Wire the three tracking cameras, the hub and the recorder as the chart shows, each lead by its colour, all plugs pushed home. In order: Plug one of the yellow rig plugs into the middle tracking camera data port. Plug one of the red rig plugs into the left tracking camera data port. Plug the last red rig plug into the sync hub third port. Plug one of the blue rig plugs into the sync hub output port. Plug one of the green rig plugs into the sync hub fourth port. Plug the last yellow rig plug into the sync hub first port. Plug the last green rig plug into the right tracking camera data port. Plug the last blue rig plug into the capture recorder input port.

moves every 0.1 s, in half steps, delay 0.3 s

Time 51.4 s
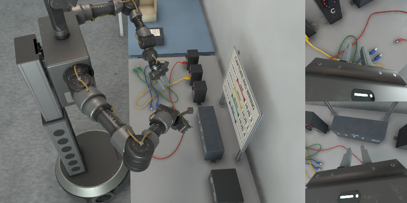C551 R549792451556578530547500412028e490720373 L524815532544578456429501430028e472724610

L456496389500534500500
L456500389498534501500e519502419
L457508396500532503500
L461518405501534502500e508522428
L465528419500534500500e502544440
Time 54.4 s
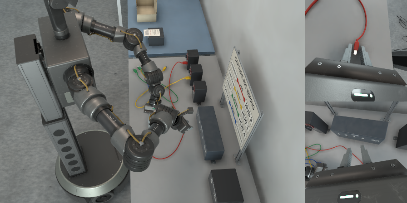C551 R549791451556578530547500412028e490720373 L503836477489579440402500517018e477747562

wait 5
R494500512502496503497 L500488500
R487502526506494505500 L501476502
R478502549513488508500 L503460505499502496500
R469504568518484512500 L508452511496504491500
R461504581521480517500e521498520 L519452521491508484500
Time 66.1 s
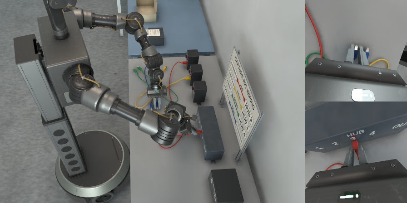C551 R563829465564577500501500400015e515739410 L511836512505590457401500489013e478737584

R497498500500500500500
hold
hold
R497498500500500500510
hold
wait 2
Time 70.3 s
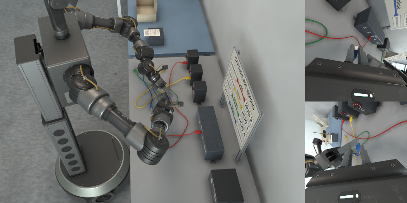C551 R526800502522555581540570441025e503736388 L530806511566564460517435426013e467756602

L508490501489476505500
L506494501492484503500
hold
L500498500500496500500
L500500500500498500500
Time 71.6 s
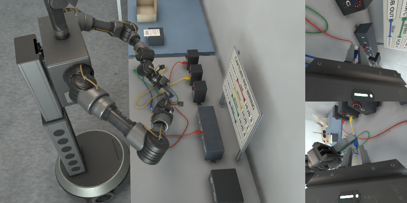C551 R526800502522555581540570441025e503736388 L533803511572564472540429442013e468760596

R501504504
R502506510502500499500
R505512518
R508514521
R507516524
R507514524
R505512521
R503508515
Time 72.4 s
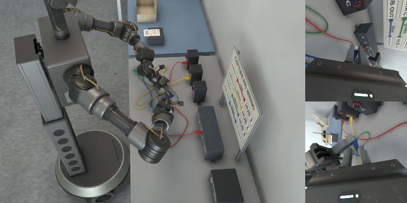C551 R526802505522554581540571442025e504738391 L533803511572564472540429442013e468760596

hold
R501502502
hold
R500500500500500500475
hold
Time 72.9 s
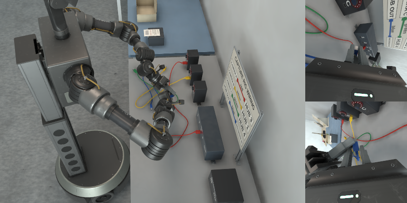C551 R528805509522554581540571442025e507741395 L534803512572564472540429442013e468760596

hold
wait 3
L500500500500500500515
hold
hold
hold
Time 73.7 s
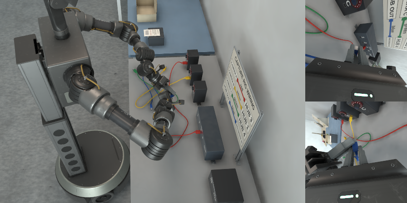C551 R528805509522554581540571442015e507741395 L533803511572564472540429442013e468760596

hold
hold
L494494502
R500500497 L485486506
R504504488496502498500 L472478519503500500500
R507508471490506497500 L458470537508502501500
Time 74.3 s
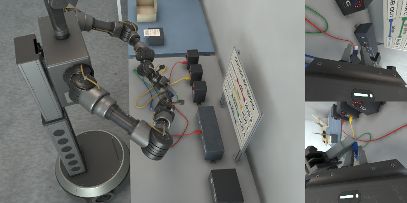C551 R528805509522554581540571442015e507741395 L533803511572564472540429442028e468760596

R512514448484512494500 L451470559514506502500
R517520423476518490500 L452476582521508502500e495472545
R521524405470520489500 L457486599527508503500e499454552
R524526398468522489500 L460492606532510504500e508422558
R524528395466522490500 L460496611532510504500e509392565
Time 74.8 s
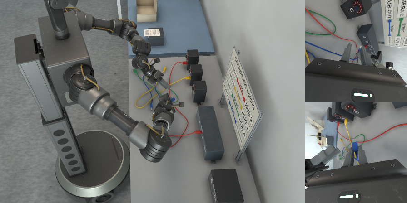C551 R530807501528559575539565434015e505740392 L525797520571566475539433437028e466760601

R526528394466524490500 L461494612533510506500e507374563
R524524395468522489500 L460494614533510506500e498370557
R523526394468522489500 L460494614533512506500e487378555
R523524394466522490500 L460494614532510507500e476404553
R522524392466524490500 L458494615532510507500e468416552
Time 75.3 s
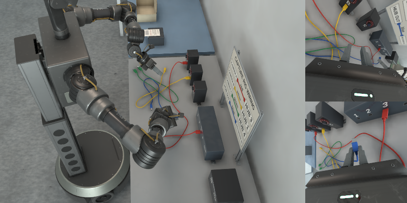C551 R536813476547573550529540413015e499735383 L514795546567573486534453419028e467740616

R523524394468524489500 L460492614533510506500e463436548
R524526398468522489500 L460492614533512506500e455450554
R526528411474518491500 L461492608531510505500e454450549
R531532429481514494500 L463494601529510504500e452458546
R535534449488508496500 L471494584525508504500
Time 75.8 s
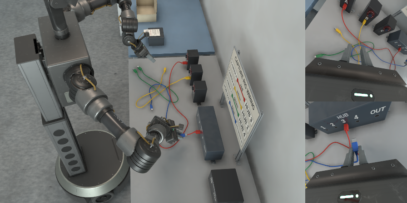C551 R542819449560578518514512402015e494733378 L504793574564577501527478406028e460717629

R538536466 L479496561518506505500
R532532480 L489498537511502502500
R524522488 L494498516
R515514494
R508506497 L500500500500500500500
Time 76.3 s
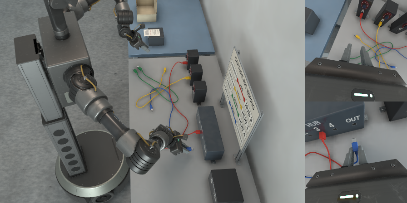C551 R550828435564577504506500400015e493735378 L497792594562578512521499402028e449710640

R504502499 L500500500
hold
hold
hold
R506500501
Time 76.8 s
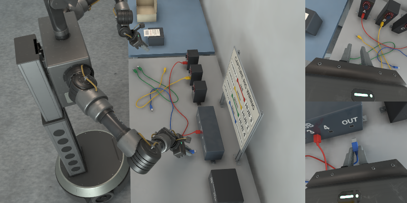C551 R553830434564576504506500400015e494737379 L496792595562578513521500402028e448710641

R516498501
R528498502
R536498502500502500500e517498517
R537500504e520494518
R533498501
R527500501
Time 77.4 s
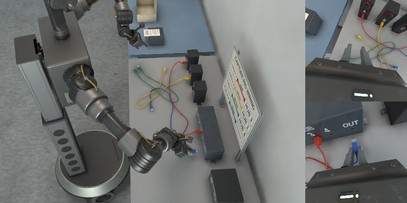C551 R556830434564576504506500400015e495737380 L496792595562578513521500402028e448710641

R523500501
R516498501
R510498500
R508496501
hold
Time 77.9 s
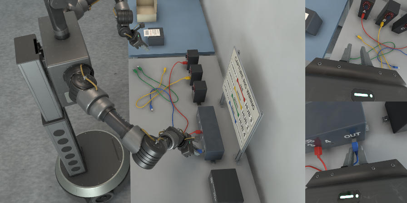C551 R563830435564577504506500400015e499736384 L496792595562578513521500402028e448710641

hold
hold
R508498501
R511498502
R516500501
R518500502
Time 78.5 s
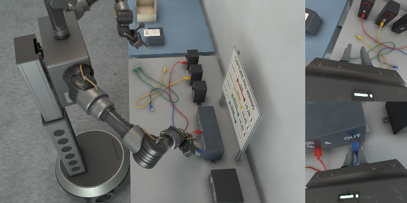C551 R564830435564577503506500400015e499736384 L496792595562578513521500402028e448710641

R521502502
R524502503
hold
R513500501
R507500500
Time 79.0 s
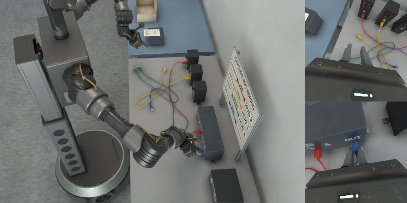C551 R565830435564577503506500400015e500737385 L496791595562577513521500402028e448710641

R503498500
R498498501
R496496501
hold
hold
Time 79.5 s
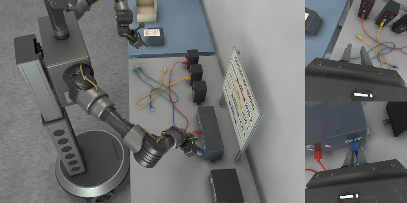C551 R566830435564577503505500400015e500737385 L496792595562578513521500402028e448710641

R497496502500500500510
hold
hold
hold
R497498500
R490490500 L499504498500506500500
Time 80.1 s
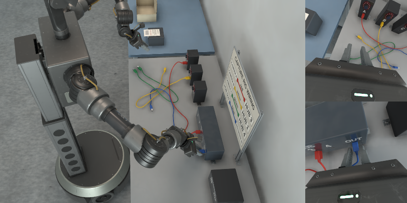C551 R566830435564577503505500400025e500736385 L497792595562578513521500402028e448710641

R480476502500498500500 L494510499501512502500
R464456515503494500500 L487516499501520502500
R454444532504488502500 L482522498501526504500
R449444560509480506500 L479528498501534504500
R451452583513472508500 L479530498501538504500
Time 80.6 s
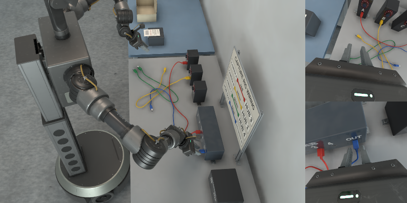C551 R563827435564577504506500400025e499735383 L496793595562578510515501401028e446711643

R452458599514468510500e510482503 L477532499500538503500
R454460605515466511500e519482516 L479530498500538503500
R454460608515464511500e523484518 L476530497501540504500
R454460608515464511500e525488522 L476530497501540504500
R451460608515464511500e527490525 L476532497500538503500
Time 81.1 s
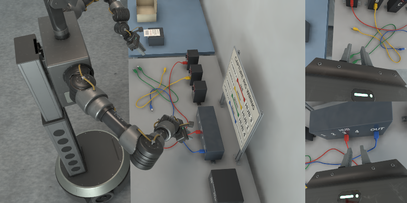C551 R551814453557579524526510404025e497730380 L491800594559580493486502401028e429723655

R451458608518464512500e527490532 L476530497501538502500
R451458608518462512500 L476530497502540503500
R452456606517462510500 L473532497501540504500
R451458605515464511500 L473534499501538504500
R451458605515464511500 L468538500501538504500
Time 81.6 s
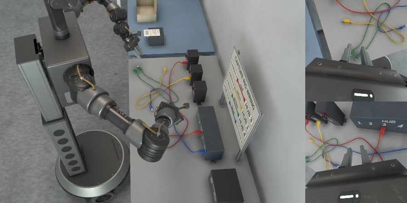C551 R539804480538578549552526419025e503727386 L485808594552582476455502411028e415730659

R451456605515464511500 L463542499501536504500
R450456603517464510500e537492560 L460546501501532504500e490506502
R451458598515466511500e534490559 L462538502501524502500e491504501
R455462590514468510500e530494560 L472528502501518502500e491508501
R467470567512476506500e523498547 L484516501e493508500
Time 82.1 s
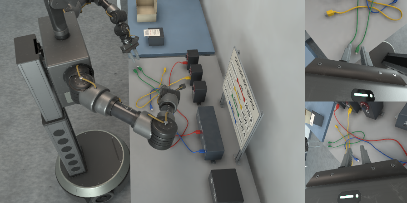C551 R527794506513573567571541443025e511726398 L477817593538584462429500430028e411733660

R476480546508482504500
R489490522
R496496508 L500498497
hold
hold
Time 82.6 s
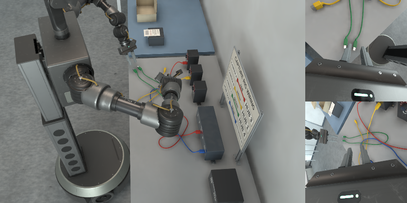C551 R518786524493567574579550463025e518724411 L473822594533585458422500438028e409734660

hold
L503512498
L505524494
L508540490
L509546491500498500500
L505546494
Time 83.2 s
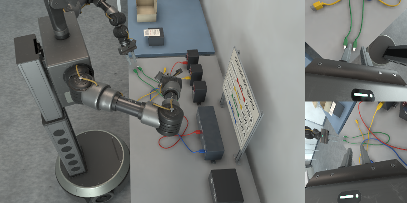C551 R518786524493566574579550463025e518724412 L473823594533585458422500438028e409735660

L503540498
L502530499
L500520500
L500510500
hold
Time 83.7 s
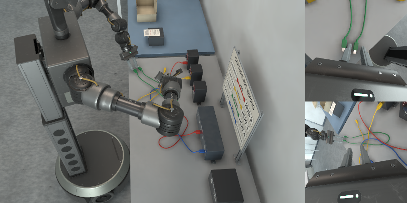C551 R518786524493566574579550463025e518724412 L474833592533585459422500437028e413741658

hold
L498500501500500500472
hold
hold
hold
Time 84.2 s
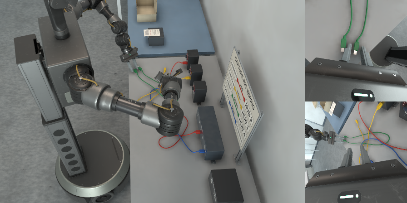C551 R518786524493566574579550463025e518724412 L475836592533585459422500437028e413743657

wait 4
R500508510 L500488500
R499520520501500502500 L502474499
R498534536 L505460494502504496500
R499544547 L514452488501508492500
R497546551 L526454477501516484500e510484500
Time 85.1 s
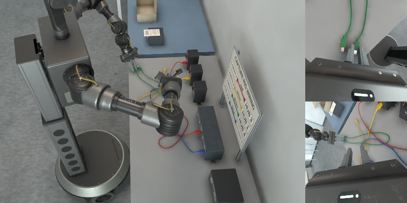C551 R518787525493566574579550463025e519725412 L474835592533585459422500437013e413743657

R498542546 L535464466501522477500e518490497
R497530531 L542472459502526472500
R498520521 L543474457503526469500
L543476457503526469500
L545476456503528469500
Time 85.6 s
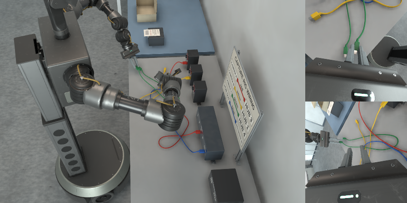C551 R517796535492566575578551464025e521732423 L479825588537582457417508445013e415739658

L543476457504528471500
L542476456504528471500
L542476456503526469500
L544476455503528469500
L543476457503528469500
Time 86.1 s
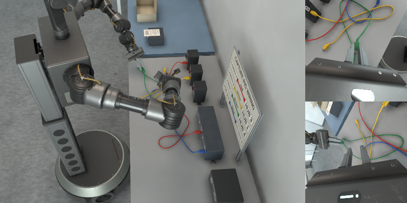C551 R517799538492566575578551464025e522734426 L490819577546572449412532466013e420741655

L542476456503528469500
L542476456503526469500
R500500500 L541476457504526471500e537502479
L541476457504528471500
L541476454504528468500e553478475
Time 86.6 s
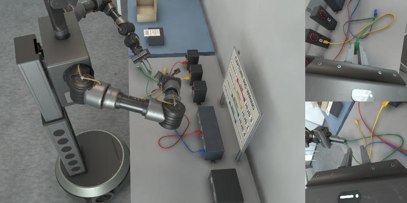C551 R517799538492566575578551464025e522734426 L500814567550561439418556488013e427745651

L540476453503528469500e580444464
L541476457504526471500e596414452
L539478461504526471500e597412440
L534480464503524473500e583432434
L527482472502520479500e560456446
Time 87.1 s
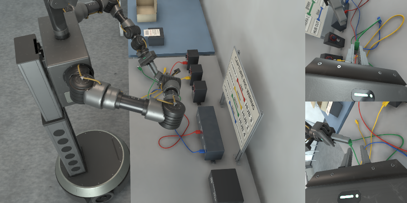C551 R517799538492566575578551464025e522734426 L511808555549550429435575508013e440741645

L519488482502512486500e537478462
L509494491e518492480
Le505496494
L500500500499500498500
hold
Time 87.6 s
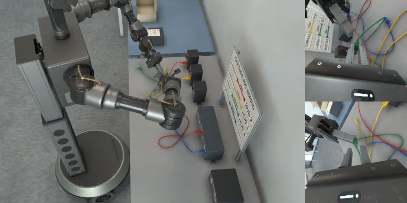C551 R517799538492566575578551464025e522734426 L518803547544543421454586521013e458726631

hold
R500506507
R499514516
R498520521499500498500
R497524524
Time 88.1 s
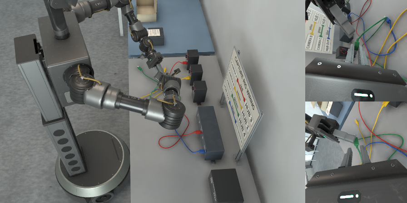C551 R517799538492566575578551464025e522734426 L519803547545542421455587521013e459726631

R497522524
R499518520
R499510513
hold
hold
